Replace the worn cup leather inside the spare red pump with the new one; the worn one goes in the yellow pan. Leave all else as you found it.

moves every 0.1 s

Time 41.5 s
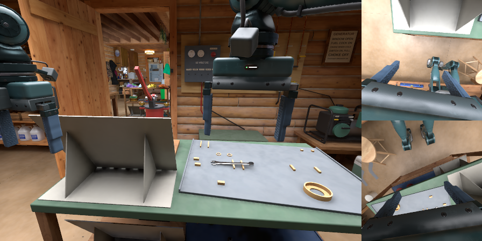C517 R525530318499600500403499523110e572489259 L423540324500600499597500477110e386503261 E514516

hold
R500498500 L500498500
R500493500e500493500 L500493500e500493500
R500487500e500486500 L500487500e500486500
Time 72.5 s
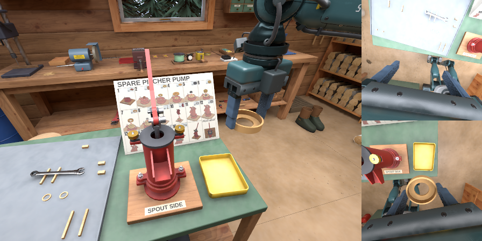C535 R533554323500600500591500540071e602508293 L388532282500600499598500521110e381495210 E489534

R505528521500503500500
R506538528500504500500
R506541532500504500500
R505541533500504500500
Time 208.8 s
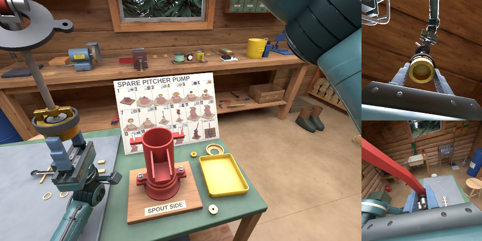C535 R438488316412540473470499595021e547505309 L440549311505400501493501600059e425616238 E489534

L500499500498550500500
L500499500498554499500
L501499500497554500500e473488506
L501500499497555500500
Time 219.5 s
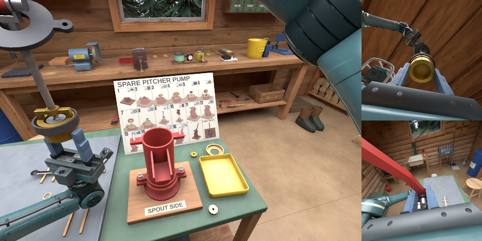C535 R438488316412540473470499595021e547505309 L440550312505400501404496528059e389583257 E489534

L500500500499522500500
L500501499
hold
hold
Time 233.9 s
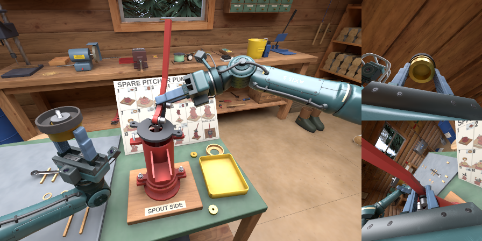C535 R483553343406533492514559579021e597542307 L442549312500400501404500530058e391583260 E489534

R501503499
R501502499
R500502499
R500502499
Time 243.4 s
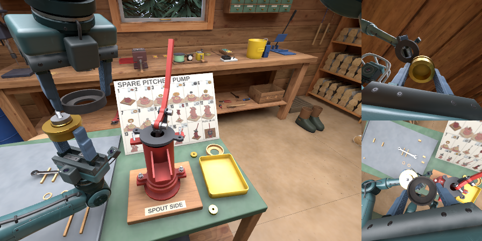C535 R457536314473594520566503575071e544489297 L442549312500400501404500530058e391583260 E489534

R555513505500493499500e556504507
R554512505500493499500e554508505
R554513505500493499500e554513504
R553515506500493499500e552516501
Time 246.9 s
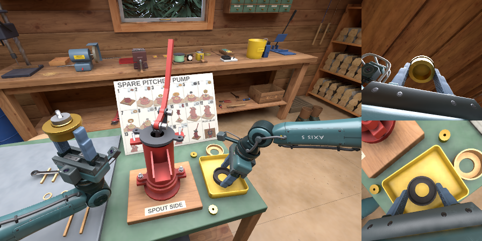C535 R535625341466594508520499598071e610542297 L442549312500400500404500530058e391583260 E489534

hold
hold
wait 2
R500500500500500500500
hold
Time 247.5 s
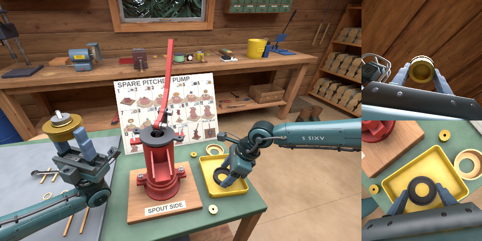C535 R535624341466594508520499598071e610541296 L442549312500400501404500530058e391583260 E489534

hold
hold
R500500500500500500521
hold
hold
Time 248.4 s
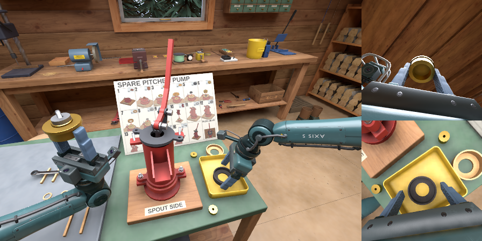C535 R535622340466594507520500598092e610541296 L442549312500400501404500530058e391583260 E489534

R501467502500500499500
R500468508501505498500
R498474520500518497500
R498484530499530496500e485487514
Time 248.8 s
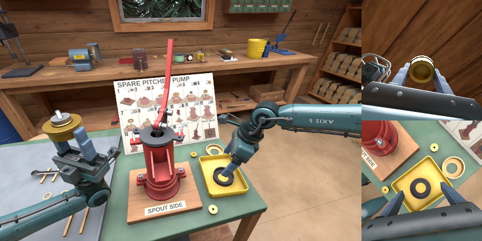C535 R535610343468594509526499596092e610536296 L442549312500400500404500530058e391583260 E489534

R498493537498539497500e480488518
R498500538499544499500e476491520
R498502539501546500500
R498503538502544501500
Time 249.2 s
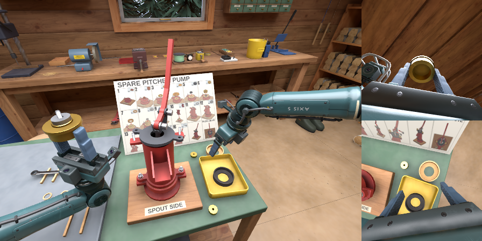C535 R534608359481596522575500566092e600532304 L442549312500400501404500530058e391583260 E489534

R498509534503539502500
R499516526504530502500
R500522514503515501500
R500520506502505500500
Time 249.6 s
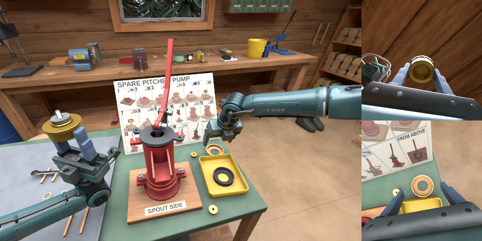C535 R533614372492594532598501520092e592535309 L442549312500400501404500530058e391583260 E489534

R500512501
hold
R500500499500499500500
hold
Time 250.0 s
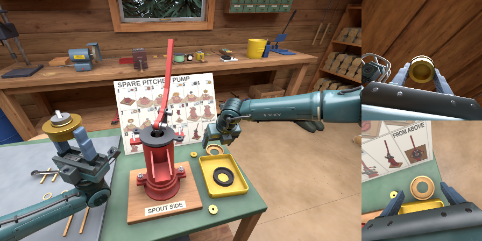C535 R533617372493594533598500520092e591536310 L442549312500400500404500530058e391583260 E489534

hold
R500510501500500500494
R500521501
R500523500
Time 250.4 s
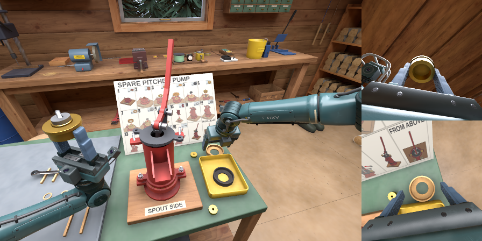C535 R533621372493594533598500520092e590538311 L442549312500400500404500530058e391583260 E489534

R499518499e495506503
R500510499e496500502
Re498499501
hold
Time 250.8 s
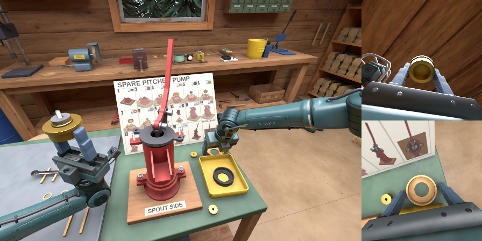C535 R533626372493594533598500520086e589540312 L442549312500400501404500530058e391583260 E489534

hold
hold
hold
R500500500500500500478
hold
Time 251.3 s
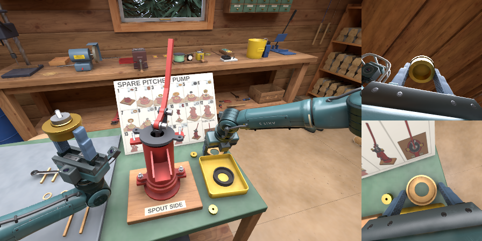C535 R533626372493594533598500520078e589539312 L442549312500400500404500530058e391583260 E489534

hold
hold
hold
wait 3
R500491500
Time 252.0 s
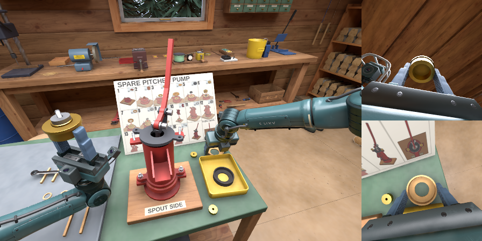C535 R533626372493594533598500520071e589539312 L442549312500400500404500530058e391583260 E489534

R500474500500500501500
R500458499
R501450497499499501500
R501447493499498501500
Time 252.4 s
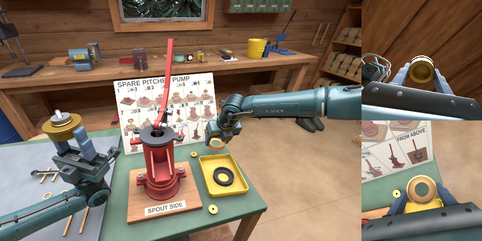C535 R533611372492594533598501521071e593533309 L442549312500400500404500530058e391583260 E489534

R502448487499497501500
R503450480499496500500e517479484
R505453474499494499500e518480482
R506455469499494499500e519483480
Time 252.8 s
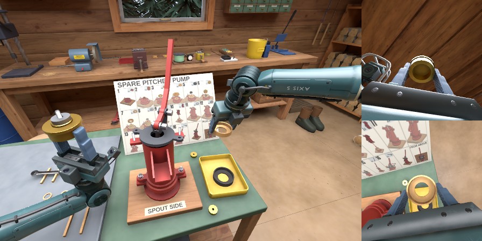C535 R534589364489594531596502527071e600525302 L442549312500400500404500530058e391583260 E489534

R506457466500494500500e520487478
R504458465500494500500
R500460464499493499500
R492462463499493499500
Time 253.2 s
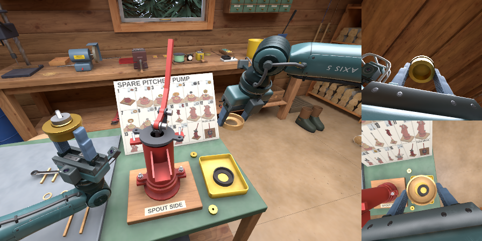C535 R536573352487594531594502534071e608520294 L442549312500400500404500530058e391583260 E489534

R483465463499494499500
R475468464500494499500
R467473466500493500500e485478503
R461477469500493500500
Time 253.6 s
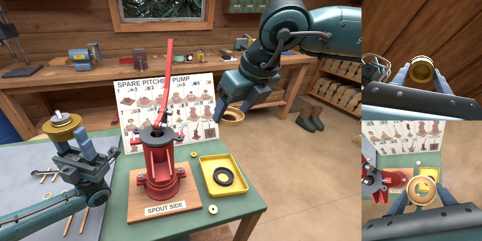C535 R526557334485594529590501544071e605513292 L442549312500400500404500530058e391583260 E489534

R457479472500494500500
R454481477500494500500
R452482481500494500500
R450483484500494500500e458476510
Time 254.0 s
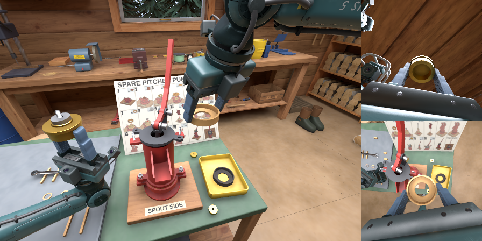C535 R507549324483594528585500552071e591503298 L442549312500400500404500530058e391583260 E489534

R449483486500493500500e455478508
R449483489500493500500e454482507
R448484492500494500500
R447484494501494501500
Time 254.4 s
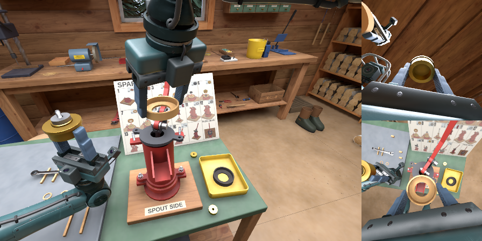C535 R485542318481595526580499560071e570494300 L442549312500400500404500530058e391583260 E489534

R447485495501493501500
R448485494501493500500
R448485494501494500500
R448484494501494501500
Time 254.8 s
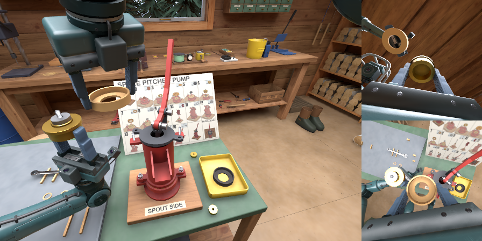C535 R465536316479595525575499567071e549492300 L442549312500400500404500530058e391583260 E489534

R448484495500495501500
R454491496500496501500
R464504496
R478514498500499502500
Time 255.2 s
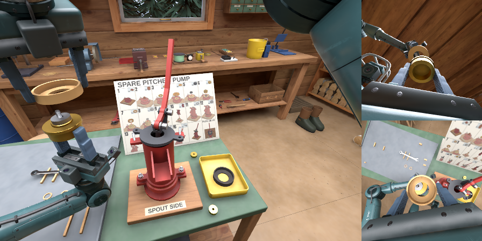C535 R443532313477594524570499572071e530493296 L442549312500400500404500530058e391583260 E489534

R491520500
R499517500
R501508500
R500501500
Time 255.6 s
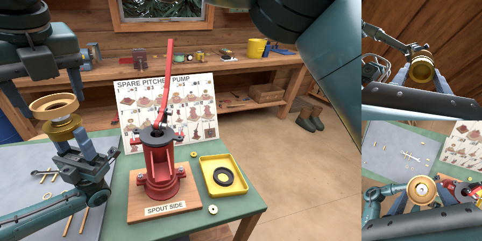C535 R440538313476594523570500572071e529496298 L442549312500400501404500530058e391583260 E489534

hold
hold
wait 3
R501500499
R501501497
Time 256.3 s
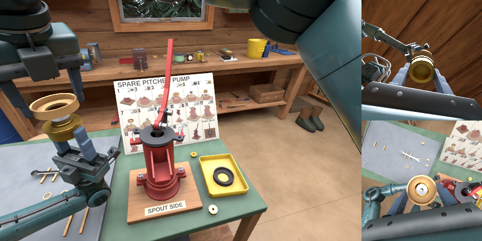C535 R440539313476594523570500572071e529496298 L442549312500400500404500530058e391583260 E489534

R500503497e502497498
R500504498
R500505499
R500506500
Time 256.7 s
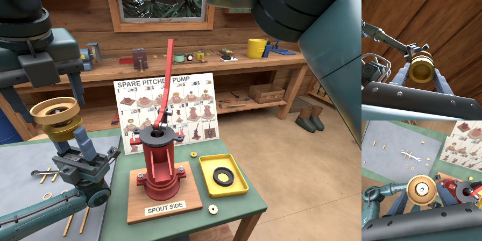C535 R440541312476594523570500572071e529495298 L442549312500400500404500530058e391583260 E489534

R500506500
R501505500
R501505500
R500505500
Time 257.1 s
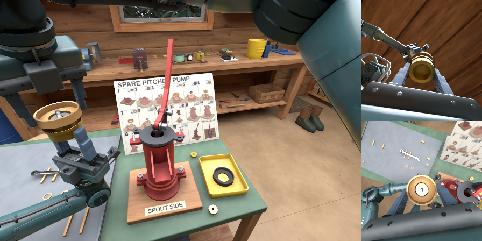C535 R440543312476594523570500572071e529496298 L442549312500400500404500530058e391583260 E489534

R500505500
R500506499
R500506500
R500500500
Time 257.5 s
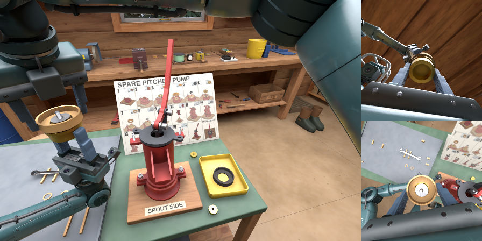C535 R440545312475594523570501572071e529496299 L442550312500400501404500530058e391583260 E489534

hold
hold
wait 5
R500501499
hold
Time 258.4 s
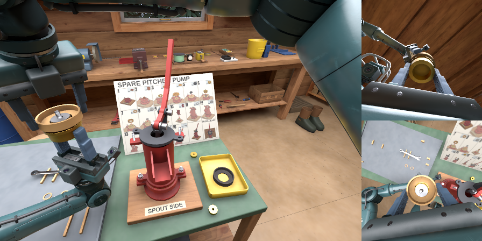C535 R440544312476594523570500572071e529496299 L442549312500400500404500530058e391583260 E489534

R501501499
R501501499
R500501499
R500502499
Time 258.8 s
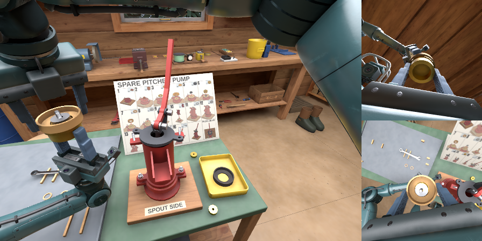C535 R441545312476594523570500572071e529496299 L442549312500400500404500530058e391583260 E489534

R500503499
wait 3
R500501500
hold
hold
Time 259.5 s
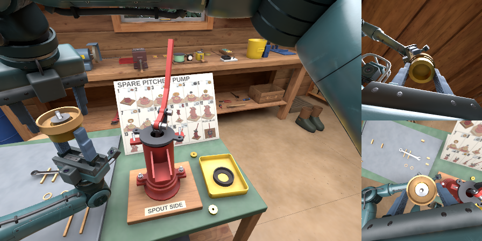C535 R440546312476594523570500572071e529496299 L442549312500400501404500530058e391583260 E489534

R500501500500500500539
hold
hold
hold
